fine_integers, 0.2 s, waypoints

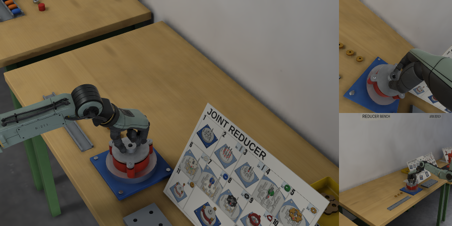R 554 195 918, 0 0 -100, 86 50 -1, 17, tips 19 32 149, 20 81 150, 8 54 75, -14 52 67. Base. Camera 616 -888 1975, 4 75 -66, 100 -5 0
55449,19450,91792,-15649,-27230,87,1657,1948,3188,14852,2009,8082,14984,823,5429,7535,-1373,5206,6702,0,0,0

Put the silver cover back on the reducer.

55376,19391,91785,-16126,-26943,78,108,2157,5146,14352,2307,6164,14485,825,5432,7527,-1371,5210,6695,0,-1,1
